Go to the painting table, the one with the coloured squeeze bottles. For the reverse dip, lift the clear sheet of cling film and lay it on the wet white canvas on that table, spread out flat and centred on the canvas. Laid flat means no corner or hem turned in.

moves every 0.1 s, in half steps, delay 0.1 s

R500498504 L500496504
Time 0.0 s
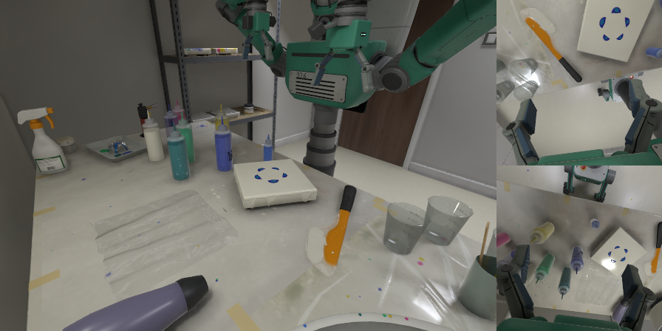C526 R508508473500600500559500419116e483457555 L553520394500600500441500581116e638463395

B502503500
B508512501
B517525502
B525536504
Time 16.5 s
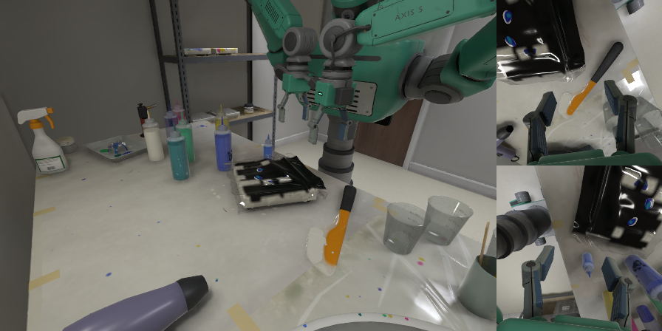C526 R537549440500600500403500475070e503445500 L550549392500600500597500526070e614474342

hold
L498500504
R498498502
hold
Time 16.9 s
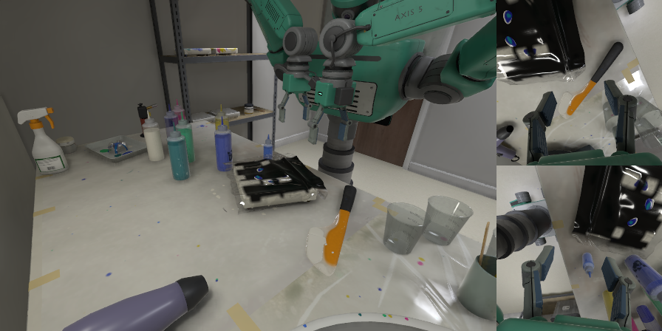C526 R537549440500600500403500475070e503445500 L550549392500600500597500526070e614474342

hold
hold
hold
hold
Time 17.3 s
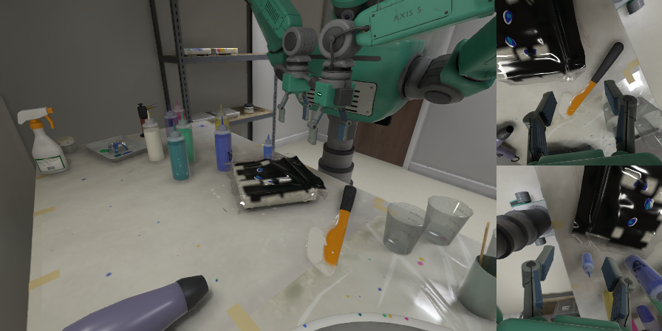C526 R537549440500600500403500475070e503445500 L550549392500600500597500526070e614474342

hold
hold
hold
hold
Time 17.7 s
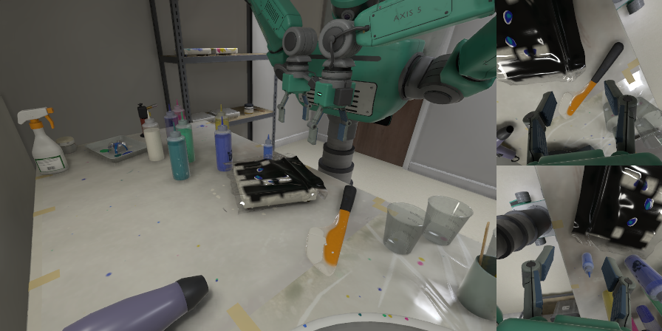C526 R537549440500600500403500475070e503445500 L550549392500600500597500526070e614474342

done
